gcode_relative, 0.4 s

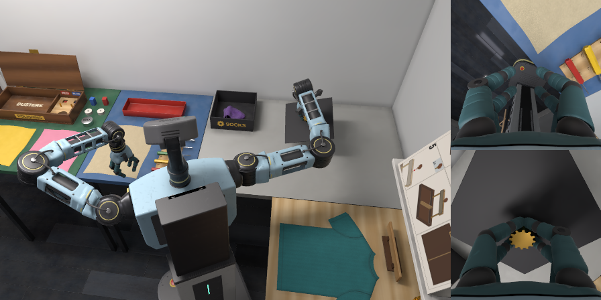R 358 -661 142, 10 -33 -94, -95 -30 0, 0, tips 20 -8 127, 19 3 127, -19 15 129, -19 -24 130. L 386 174 111, 0 0 -100, 35 -94 0, 30, tips 19 23 131, 19 -23 131, -19 -23 131, -19 23 131. Base. Camera -682 74 1279, 65 -20 -74, -33 -94 -3

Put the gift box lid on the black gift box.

T1 G91 G1 X71.3 Y62.7 Z-0.1 A0.2 B-0.1 C-0.6 S0.0
T2 G91 G1 X0.0 Y0.0 Z0.0 A0.0 B0.0 C0.0 S30.0
